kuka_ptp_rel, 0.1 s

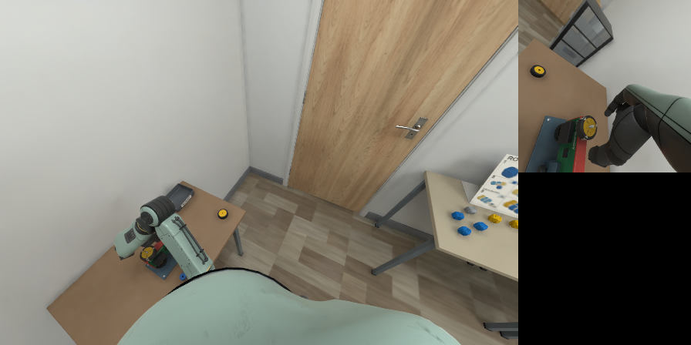R joints -18 12 121 36 -105 -69, 496 255 197, 32 7 -94, -15 99 2, 48, tips 19 10 149, 19 102 150, 8 53 90, -13 48 80. Torso joints 634. Base. Head -26 48. Camera 101 -34 863, 61 -29 -74, -43 -90 0

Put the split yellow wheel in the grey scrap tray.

PTP_REL {A1 -0.74, A2 -0.11, A3 0.17, A4 0.00, A5 -0.06, A6 0.15}
GRIP(48.4)
SET_base({forward 1.8, left 0.0, turn_left -0.47})
